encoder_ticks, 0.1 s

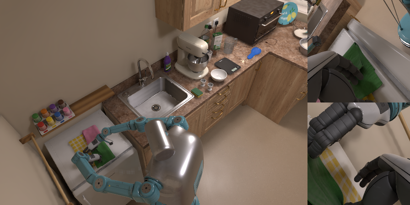R joints 76 -1 -77 31 123 -27 -81, 694 63 891, 42 29 -86, 28 86 42, 45, tips 15 17 124, 21 77 125, 4 77 125. L joints 82 14 -73 40 100 -81 -98, 601 121 883, 18 5 -98, 43 90 13, 45, tips 15 -16 125, 21 -77 126, 4 -77 126. Torso joints 292. Base. Camera -193 579 2399, 32 -58 -75, -91 -41 -6
2917,2038,1178,2399,3443,1739,1121,45,15,17,124,21,77,125,4,77,125,2980,2209,1223,2507,3188,1127,936,45,15,-16,125,21,-77,126,4,-77,126,292,0,0,2048

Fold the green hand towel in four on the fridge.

2899,2000,1251,2337,3471,1725,1006,46,15,17,124,21,77,125,4,77,125,2981,2220,1224,2506,3181,1131,929,45,15,-17,125,21,-77,126,4,-77,126,292,0,0,2048
